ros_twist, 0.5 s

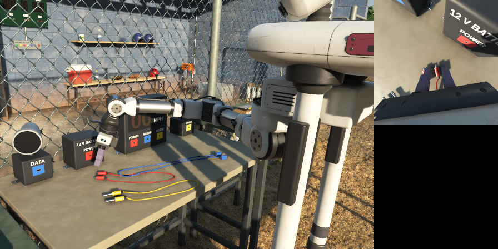R 821 193 57, 21 23 -95, 73 -69 0, 27. Base. Camera -82 725 500, 64 -72 -28, -74 -67 4

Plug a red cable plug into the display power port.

twist: {linear: {x: -0.008, y: -0.009, z: -0.010}, angular: {x: 0.15, y: -0.15, z: 0.02}}
gripper: {position: 0.027}
cmd_vel: {linear: {x: 0.000, y: 0.000}, angular: {z: 0.000}}
